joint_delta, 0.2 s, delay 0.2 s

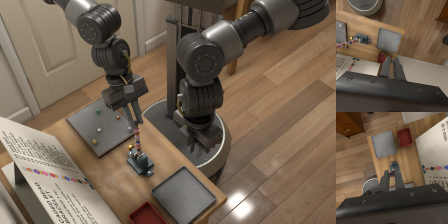R joints 98 1 -105 87 -54 -2 -65, 555 87 225, 19 36 -91, 88 -47 0, 15. L joints 112 26 -122 79 -71 23 118, 610 281 277, 0 -1 -100, 40 92 -1, 11. Torso joints 832. Base. Camera 1091 430 1045, -57 -26 -78, -41 91 0

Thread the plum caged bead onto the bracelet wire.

R498500499500501498499515 L500500500500500500500490 B500500500
